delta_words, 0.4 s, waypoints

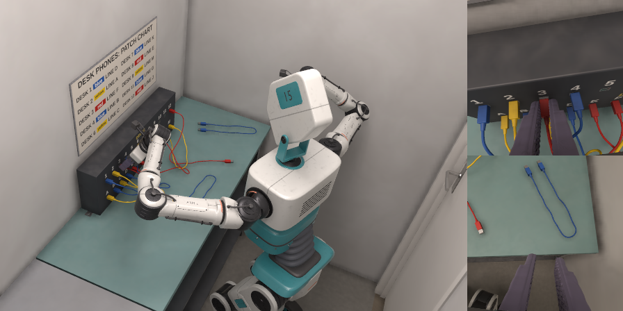R 330 1257 1731, -34 91 22, 53 0 85, 28. L -266 1315 1375, -53 82 20, 37 1 93, 13. Camera 1472, 8 66 75, 99 -12 0

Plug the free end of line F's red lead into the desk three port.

R left 2 down 1 away 1 tipaway 0 L left 14 away 5 tipaway 1 tipleft 2 close 13
